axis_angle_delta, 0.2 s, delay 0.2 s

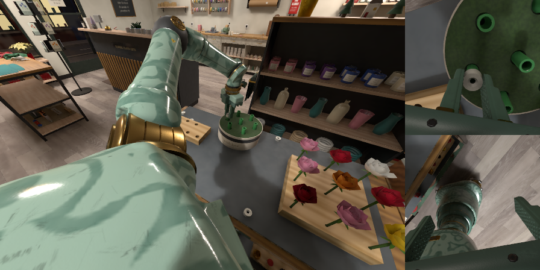R 353 -212 302, 0 0 -100, 0 -100 0, 110. L 427 576 124, 1 1 -100, 15 -99 -1, 24. Base. Head 70 43. Camera 101 77 511, 25 69 -67, 94 -34 0

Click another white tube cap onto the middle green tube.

right position: 0.1 0.1 0.0; rotation: -0.94 0.33 0.07 0.1
left position: 0.0 0.1 0.2; rotation: -0.35 0.94 -0.05 0.6; gripper: 4.2
base: 0.0 0.0 0.0
head: -0.1 0.0
